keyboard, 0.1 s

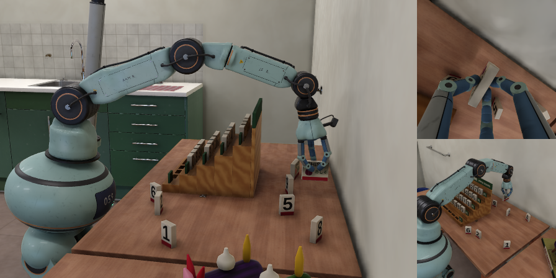R 326 393 1268, 19 98 -1, -11 1 -99, 16, tips 0 -22 147, 11 7 146, -12 7 146. Base. Camera 1333, 0 24 97, 100 0 0

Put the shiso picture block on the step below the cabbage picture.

> x15 B -9 -9 0.0
